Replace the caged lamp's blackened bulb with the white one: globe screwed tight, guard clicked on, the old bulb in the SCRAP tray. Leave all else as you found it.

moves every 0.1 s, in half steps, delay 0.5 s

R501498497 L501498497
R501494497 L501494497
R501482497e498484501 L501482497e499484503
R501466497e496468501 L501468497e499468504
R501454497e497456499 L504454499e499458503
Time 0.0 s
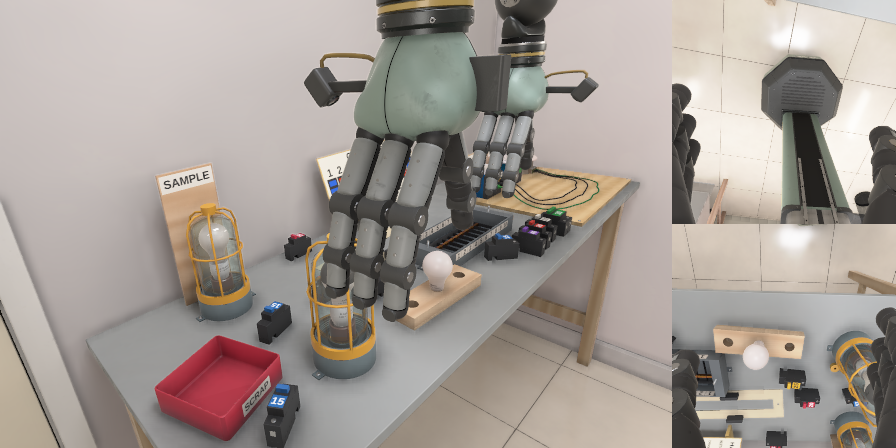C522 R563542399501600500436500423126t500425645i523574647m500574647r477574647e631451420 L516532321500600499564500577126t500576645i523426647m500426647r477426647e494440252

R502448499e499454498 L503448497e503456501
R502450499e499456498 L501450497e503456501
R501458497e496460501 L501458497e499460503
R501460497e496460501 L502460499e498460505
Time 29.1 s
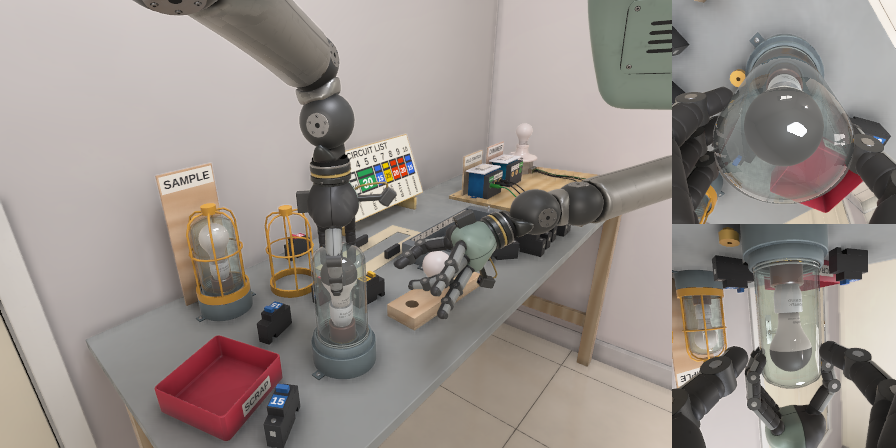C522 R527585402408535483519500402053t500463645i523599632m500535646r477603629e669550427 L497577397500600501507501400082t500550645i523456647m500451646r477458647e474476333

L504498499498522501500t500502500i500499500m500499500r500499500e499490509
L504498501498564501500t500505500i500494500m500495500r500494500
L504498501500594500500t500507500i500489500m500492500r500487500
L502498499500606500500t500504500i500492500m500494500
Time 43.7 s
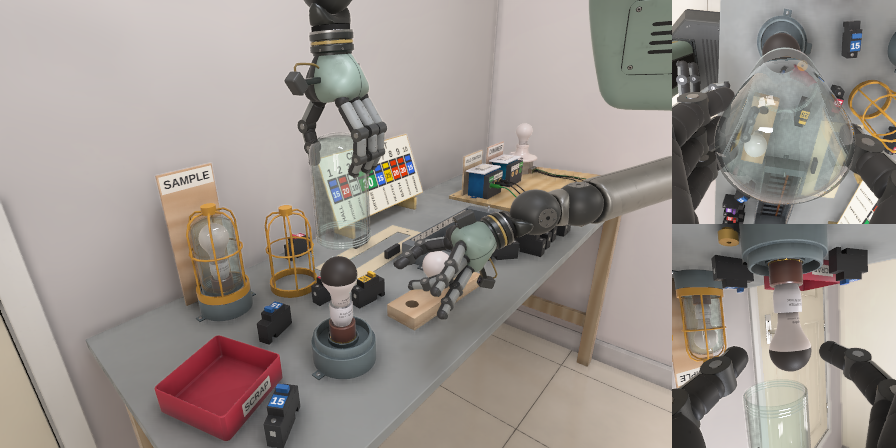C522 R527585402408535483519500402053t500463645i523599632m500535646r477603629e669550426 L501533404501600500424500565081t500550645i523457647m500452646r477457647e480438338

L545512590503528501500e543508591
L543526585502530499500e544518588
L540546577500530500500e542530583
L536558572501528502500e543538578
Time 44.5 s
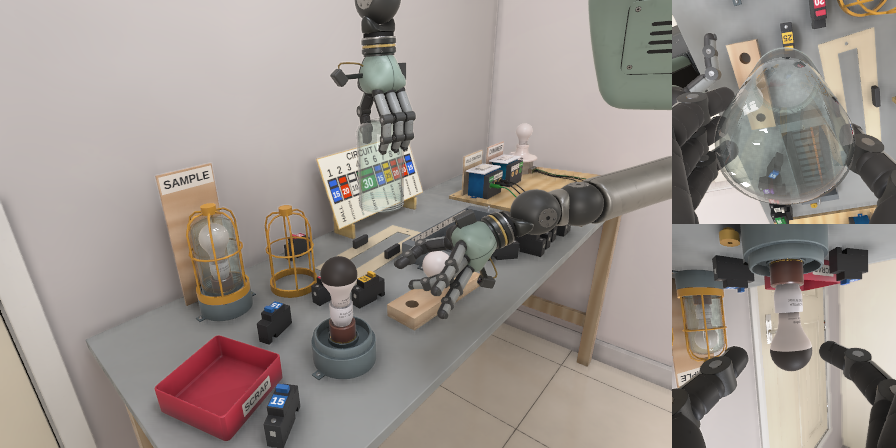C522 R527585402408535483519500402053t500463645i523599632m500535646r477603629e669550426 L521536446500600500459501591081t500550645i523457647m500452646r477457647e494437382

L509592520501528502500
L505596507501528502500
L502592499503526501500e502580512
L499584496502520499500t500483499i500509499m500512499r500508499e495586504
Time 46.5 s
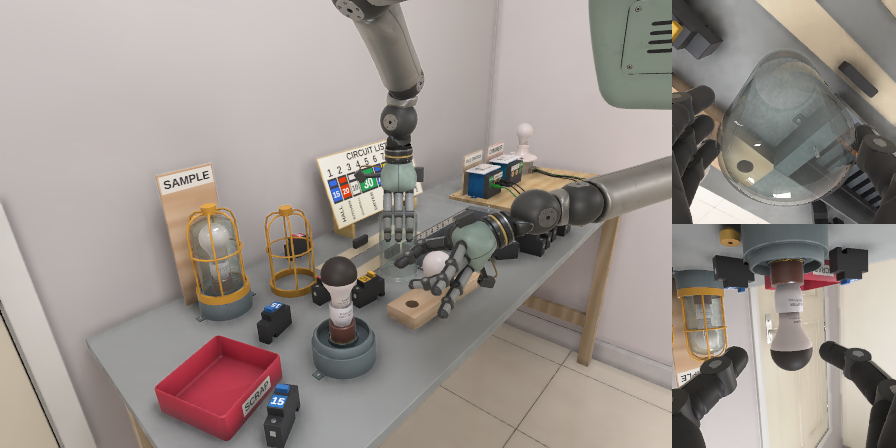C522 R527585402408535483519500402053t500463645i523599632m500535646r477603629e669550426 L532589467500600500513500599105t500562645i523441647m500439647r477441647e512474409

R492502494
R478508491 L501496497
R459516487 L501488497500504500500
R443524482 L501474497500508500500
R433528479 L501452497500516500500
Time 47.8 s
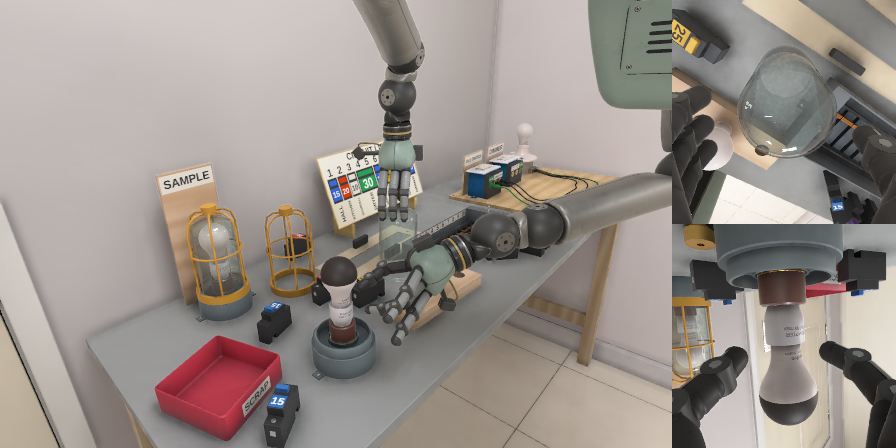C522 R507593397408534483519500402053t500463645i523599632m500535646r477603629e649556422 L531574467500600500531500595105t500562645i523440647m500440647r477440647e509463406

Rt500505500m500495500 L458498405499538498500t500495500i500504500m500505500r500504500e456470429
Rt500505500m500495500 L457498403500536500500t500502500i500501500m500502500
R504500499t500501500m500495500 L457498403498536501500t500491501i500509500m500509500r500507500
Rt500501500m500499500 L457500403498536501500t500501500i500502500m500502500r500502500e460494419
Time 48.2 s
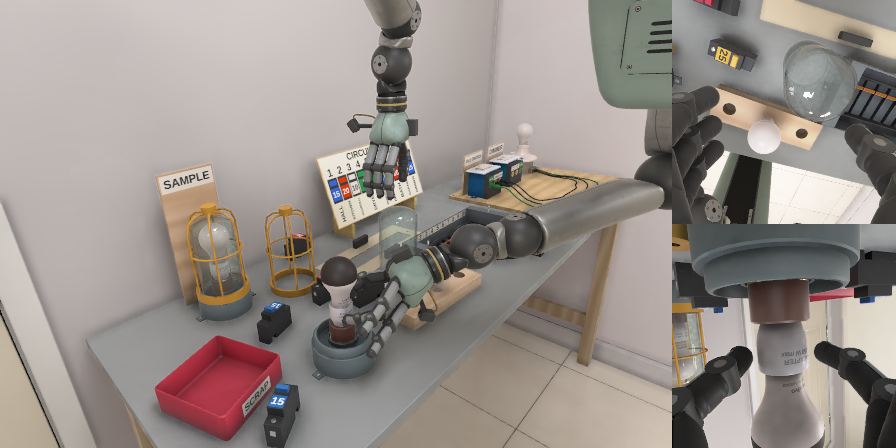C522 R499596395408534483519500402045t500467645i523599633m500530647r477603629e640557420 L526561455500600501556500583090t500555645i523447647m500447647r477447647e501449396

R502500499500502500500t500514496i500502498m500481493r500497503 L458500405500536500500t500497500i500501500e449520399
R502500499500510500500t500526490i500499501m500465483r500494505 L458498405500536500500t500496500i500502500m500501500r500502500e453532393
R503500497500520500500t500534484i500496503m500455472r500494505 L458502405498536501500t500484498i500508499m500507499r500507499e462532393
R504500494500528500500t500532485i500495504r500494505 L463512415498536501500t500499500i500499500m500499500r500499500e470538403
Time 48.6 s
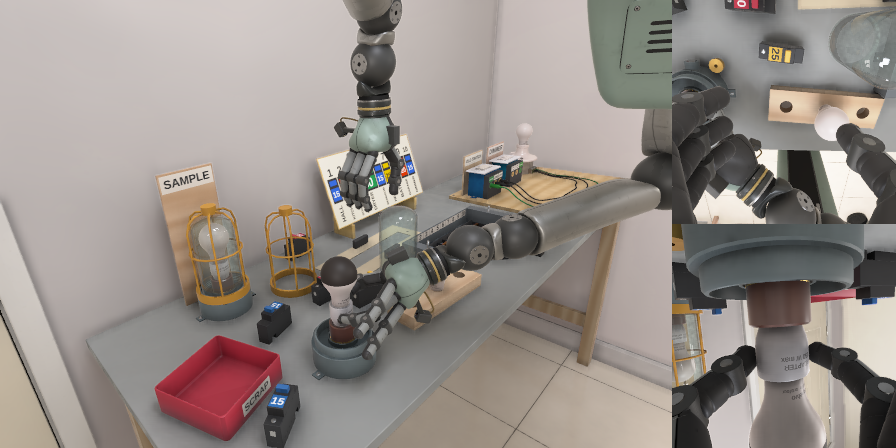C522 R498596395408534483519500402035t500472645i523599633m500525647r477603629e639557420 L516560434500600501577500564078t500550645i523453647m500454646r477454647e490442380

R505500496500532500500t500533484i500494504m500456474r500494505 L471520430498534501500i500497500e477546419
R506498498500522500500i500494504m500457476r500493505e491496476 L486514460498522501500t500506500
Ri500495503m500459478r500493505e487508530 L499504490
Ri500494504m500460479e482510555
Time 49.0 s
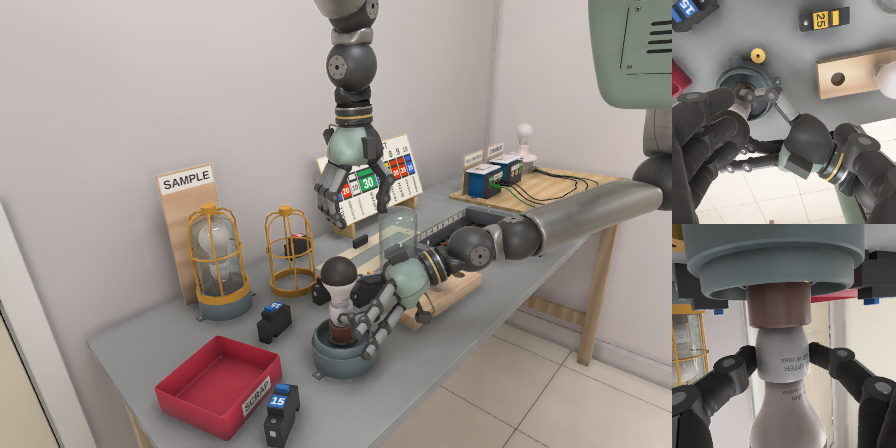C522 R498596395407534485516500401031t500474645i523598634m500522646r477600631e639557418 L505560413500600501592500540072t500547645i523457647m500457647r477457647e480444358

R505498502i500494503r500496503e476508557
Re473506554
Rt500535483i500497501r500499500e470504553
R505498502498508501500i500496502r500501499e470500540 L501502496500502500500t500498500i500502500m500502500r500502500
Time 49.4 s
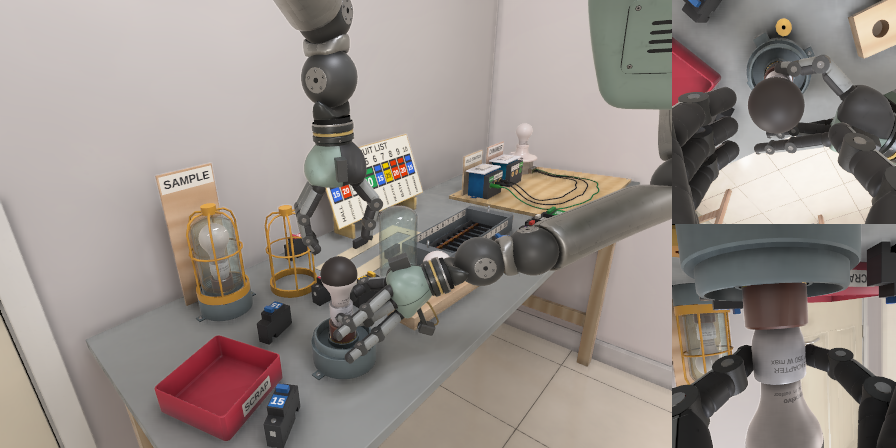C522 R498596394406534502498501400030t500472645i523591639m500519643r477593637e639555409 L498563398501600500598499518069t500544645i523457647m500457646r477457647e476452341

R504498501498520501500i500495502m500460480e473498490 L499528490500514500500t500495500i500505500m500505500r500505500e494534489
R506498498498534501500 L497554484501524502500t500491500i500509500m500509500r500508500e490556484
R506498498500536500500 L497558486501520502500t500489500i500511500m500511500r500510500
R506498500500530500500i500499501m500462482 L500550494500514500500t500488500i500511500m500511500r500511500
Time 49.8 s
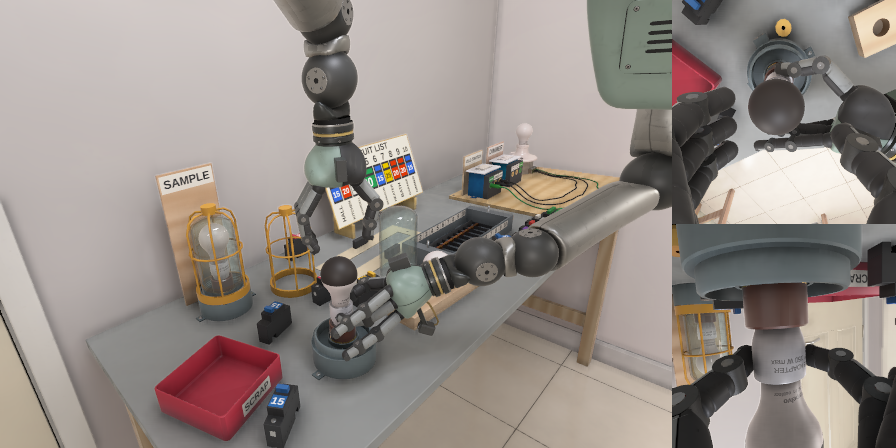C522 R498596394406534502498501400030t500472645i523584642m500520643r477588641e634557423 L499563399500600500598500517071t500545645i523456647m500457646r477457647e476452341

R510498503498522501500 L504532501500508500500t500496500i500502500m500502500r500503500
L505516502t500485497i500506499m500507499r500507499
L503512501t500472492i500512497m500516497r500512497
L503506501t500466488i500516496m500522496r500515496
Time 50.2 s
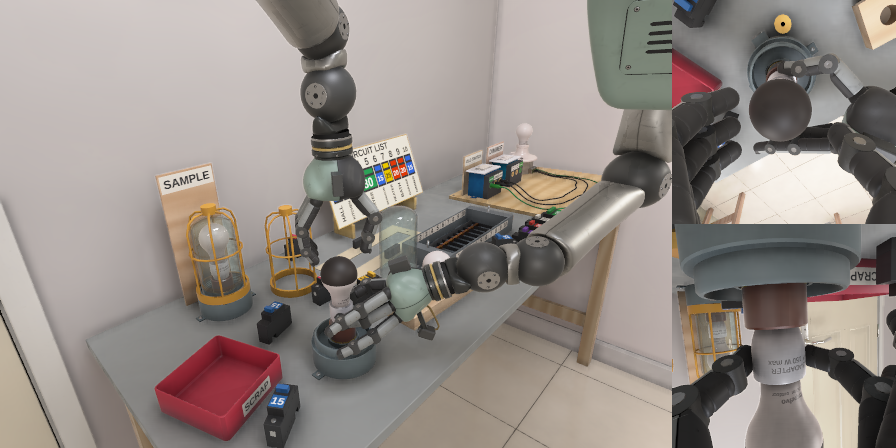C522 R498596394407534512488500401030t500471646i523579644m500519642r477584643e629557423 L498570397500600500600500508063t500542645i523461647m500461647r477461647e475458339

Lm500523495
Lt500466488i500517496m500525495r500512497
Lr500511497
L501506502501494502500t500467489i500516496
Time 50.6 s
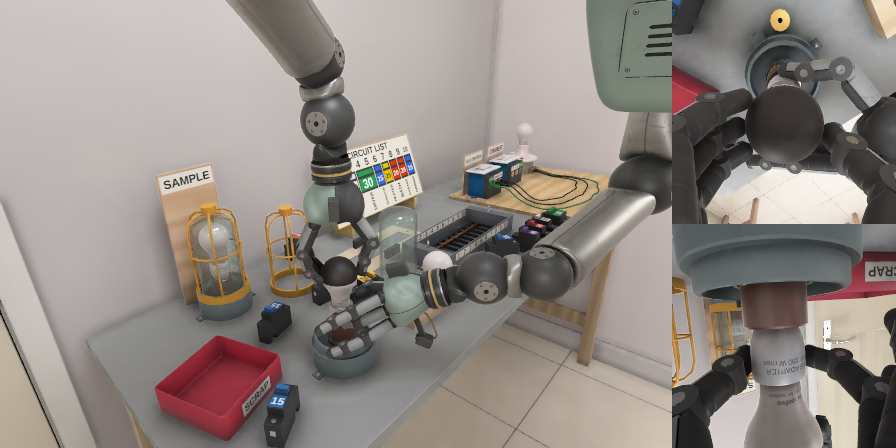C522 R497596394409534522476501403029t500472646i523578645m500519643r477584643e627556415 L497577396501600500600499501054t500536645i523469647m500464647r477469647e474462340

Rt500536482m500462482 L501506502501486502500m500524495
L500506500500474500500
L500506500500462500500
L501506502498448501500
L500506500498438501500
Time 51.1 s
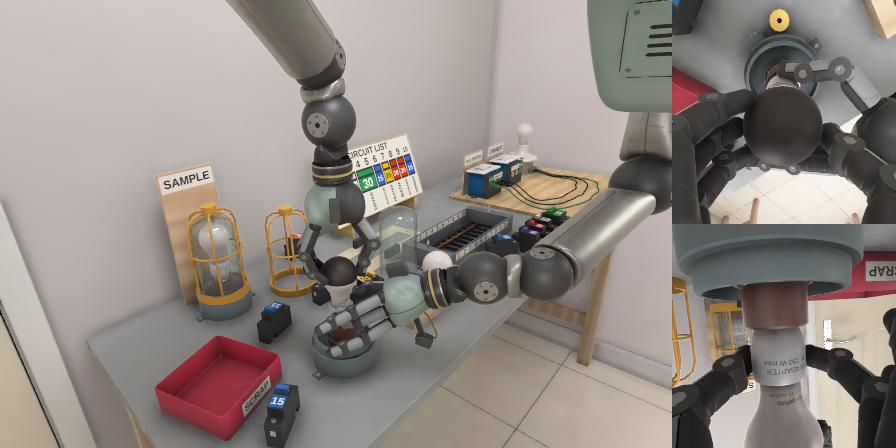C522 R497596394409534523476500403029t500472646i523578645m500519643r477584643e627556415 L498577396500600500600500501052t500534644i523470646m500464646r477474646e474463340

L500506500501432502500
L500506500501430502500e499510496
L500506500500440500500
L499506498500454500500
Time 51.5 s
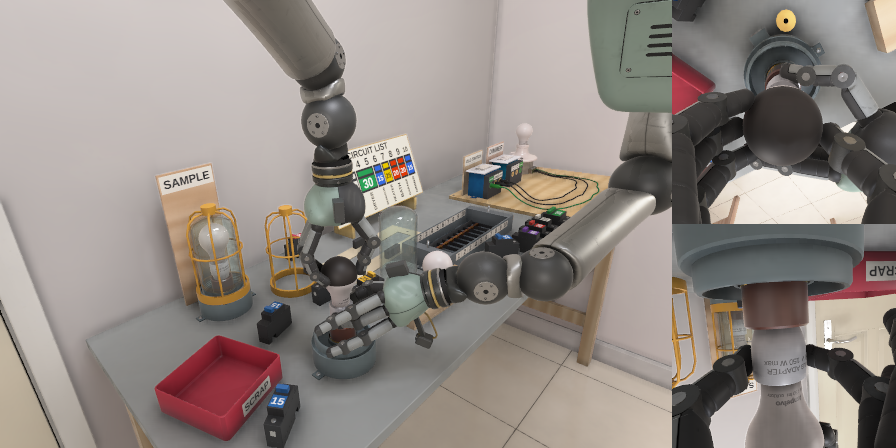C522 R497596394409534523476500403029t500473646i523578645m500520643r477584643e627556415 L498577396500600501599499517052t500534644i523471646m500464646r477474646e474464339

L499506498498474501500
L499506498498488501500
hold
hold
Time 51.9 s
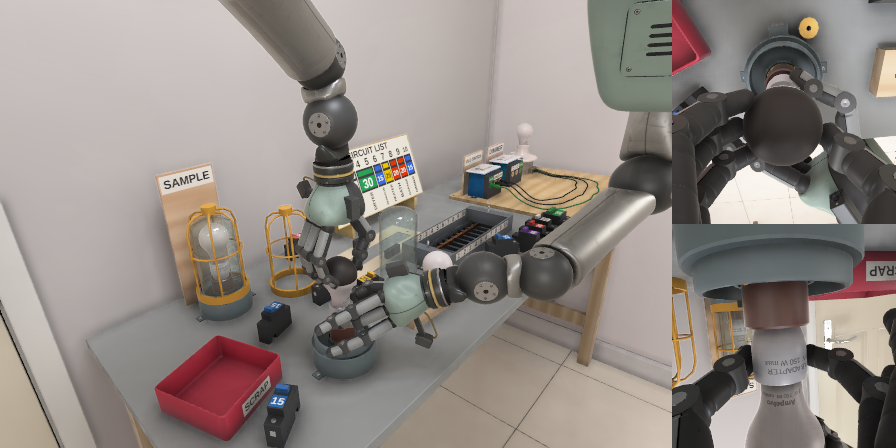C522 R497596394409534523476500403029t500473646i523578645m500520643r477584643e626556415 L498577396500600500580500560052t500534644i523471646m500464646r477474646e474465339

Rt500528488m500470489r500503498 L499506498501478502500t500469490i500515496m500523495r500509498
Rt500510497m500489498r500501499 L499506498501452502500t500471491i500514497r500508498
Rt500499500m500499500r500501500 L499506498500424500500t500472492i500513497m500522496
R513500500500504500500m500499500 L499506496500402500500m500521496r500507498e501514496
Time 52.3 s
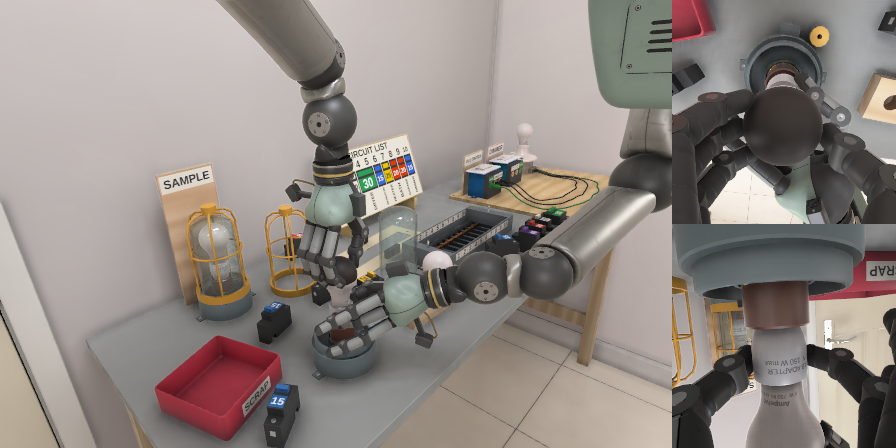C522 R497596394409534523476500403029t500473646i523578645m500520644r477584643e626555415 L498577397500600500566500575052t500534644i523471646m500464646r477474646e474466339

R511500500500498500500t500500499m500499499r500502499 L499506496500392500500t500473492i500512497
R505500502500488500500t500500499m500498499 L499506496500392500500
R501500504500478500500t500498499i500505498m500500499r500504498 L499506496498392501500
R501498504500474500500t500494499i500511494m500506500r500508495 L501506496497392499500e500514500
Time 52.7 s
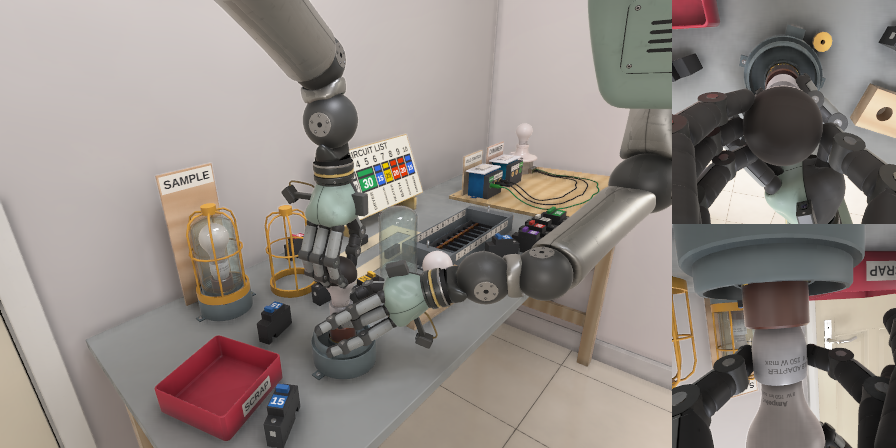C522 R497596394409534523476500403030t500472646i523578645m500520644r477583643e626555415 L498577397500600501553499585052t500534644i523471646m500464646r477474646e474467338

R503498503500476500500t500491500i500516490m500512501r500506496 L500506494500392500500
R503496501500480500500t500493500i500516489m500512501r500511492 L502506493500394500500
R506494500500488500500t500496500i500513491m500507501r500507495 L502506493500392500500
R513494500i500509493r500511491 L501506491500390500500e501512496
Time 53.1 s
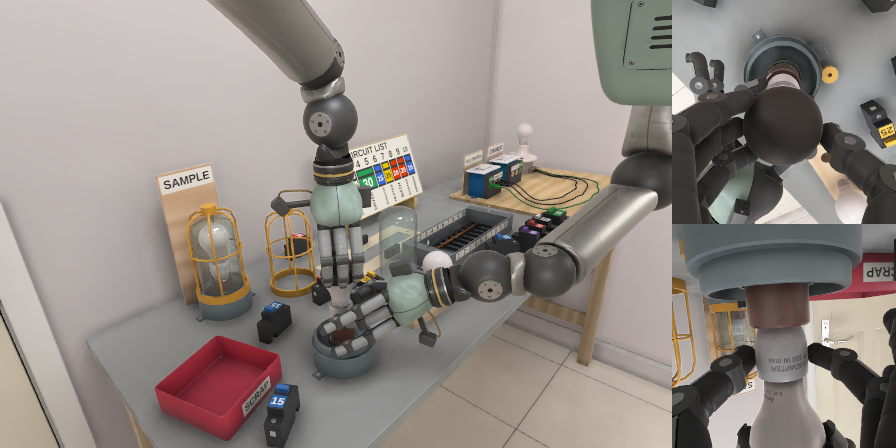C522 R498596394408534519479500402036t500470646i523578645m500524645r477585643e628555417 L498577397500600501480499598053t500535644i523471646m500464646r477474646e474470336

R525490499 L504506492500390500500e501512496
R538484499500498500500i500502498 L504506492500394500500
R548482504500496500500i500503497 L506506492499394498500
R554480508500494500500r500504496 L506506492499392498500e502512499
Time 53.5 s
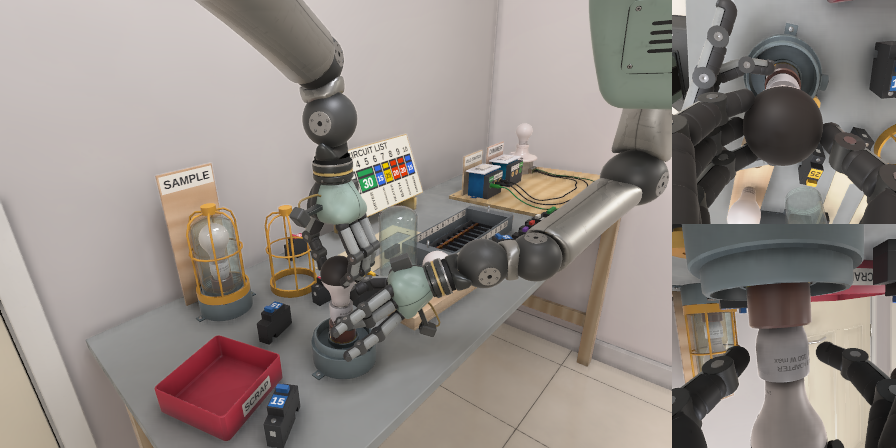C522 R499596395406534504496500400053t500463645i523593637m500534646r477591639e631557429 L497576397500600500416500555053t500535644i523470646m500464646r477474646e474473335

R556476514501490502500 L506506494498392501500
R555476518501486502500 L507506495500392500500e500500506
R554476521500486500500 L507506495499392498500e499496504
R552476522500486500500 L507506495499392498500e500504500
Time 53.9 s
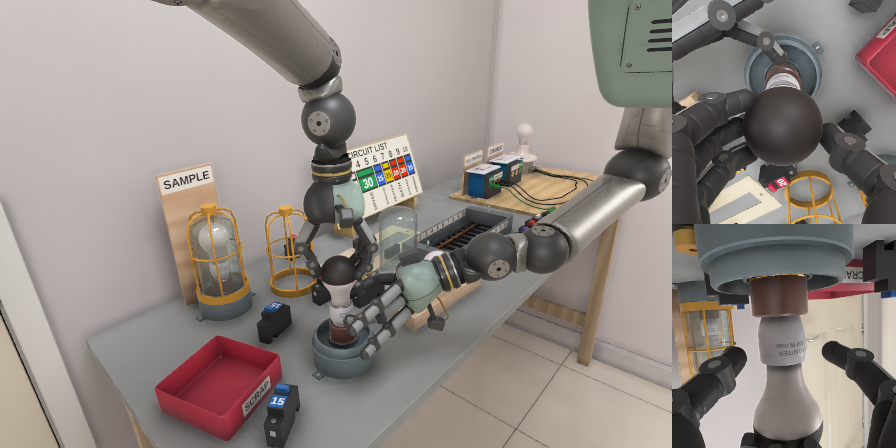C522 R503594395406534501499500400056t500462645i523600632m500536646r477599632e635557432 L497576397500600501402500478053t500535644i523470646m500464646r477474646e474475334

R545480518501486502500 L507506495500394500500e501512497
R539484514501488502500 L508506497500392500500t500480495i500509498m500516497r500505499e501514496
R527488511500492500500 L508506497500392500500t500493499i500503500m500505500r500502500e499498503
R517492507500494500500 L506506498500396500500t500501500i500499500m500500501r500499500e498492507
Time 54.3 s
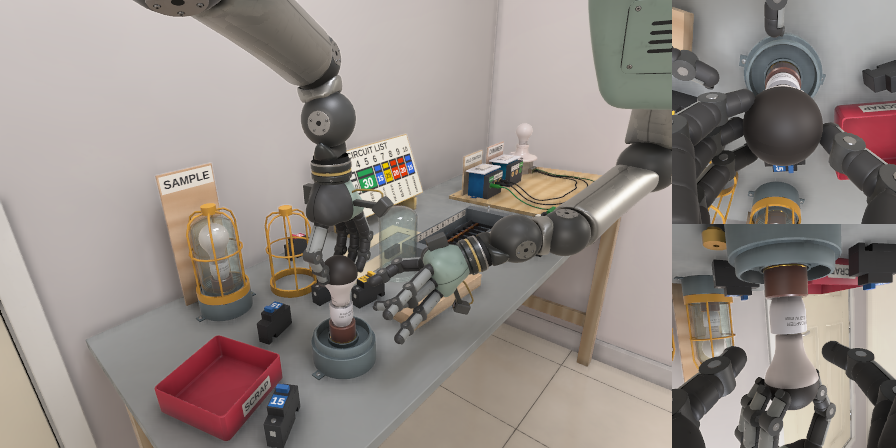C522 R515590397406534494506500400056t500462645i523600631m500536646r477599632e646555442 L497576397499600501448500415053t500535644i523470646m500464646r477474646e474476334

L506506500500414500500m500500501
R503498501 L504504501500442500500t500501500m500499500r500499500
L504502499500488500500i500499500
L504502499500534500500t500502500i500497500m500498499r500498500
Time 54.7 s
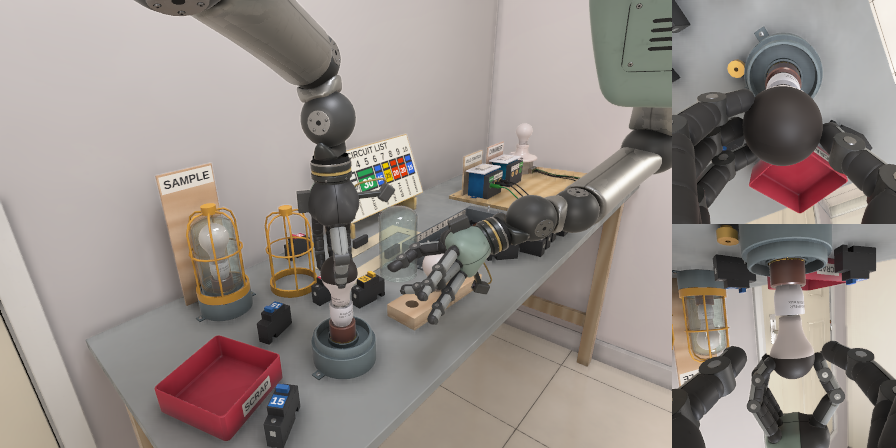C522 R525585401407534485516501401056t500462645i523600631m500536646r477599632e655550454 L497576396500600500525500403053t500535644i523470646m500464646r477474646e474477333

L504500499500574500500t500506500i500490500m500494499r500491500e499490504
L504498501499598498500t500508500i500489500m500492499r500485500
L503498501499608498500t500505500i500493500m500495500r500486500
L500498500500610500500m500499500r500494500e499486504
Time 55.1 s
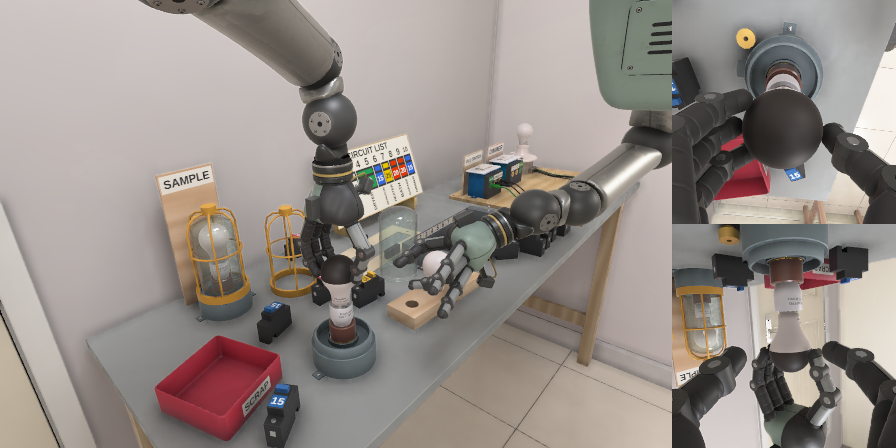C522 R527585402408534483519500402056t500462645i523600631m500536646r477599632e656550457 L497577396500600500576500435057t500537644i523469646m500462647r477472646e474476334

L502498499500610500500t500500501m500502501r500499501
L503498501500612500500m500503501
L502498499500610500500m500503500
L502498499500610500500m500502500r500501500
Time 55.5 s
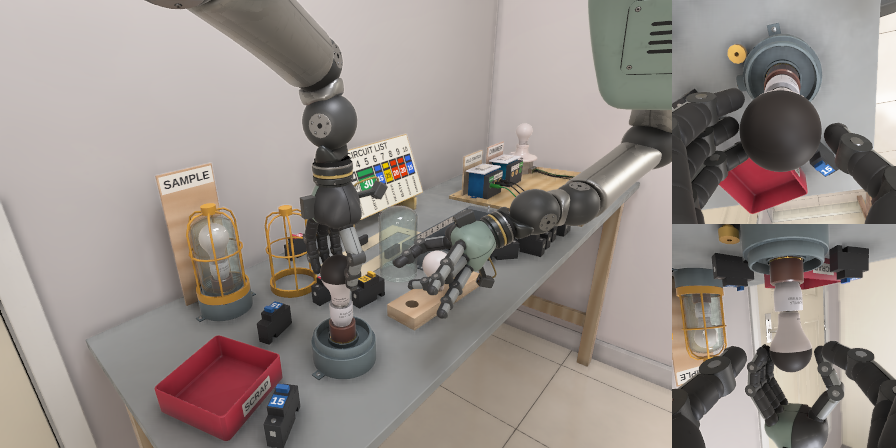C522 R527585402408534483519501402056t500462645i523600631m500536646r477599632e656549457 L498577396500600500538500408067t500541644i523461646m500457646r477464646e474475334

L504498499500610500500
L504498501500608500500
L502498499501610502500e500484511
L502498499501610502500
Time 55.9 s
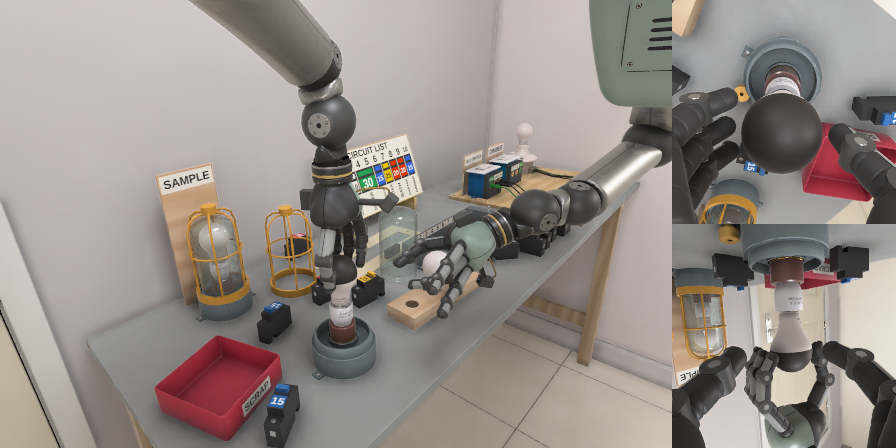C522 R527585402408534483519501402056t500462645i523600631m500536646r477599632e656549457 L497577396500600500457500410069t500543645i523458646m500456647r477458647e474473335

L502498499498610501500
L502500499498608501500
L503500501500610500500e500482513
Re498500501 L503498501500608500500
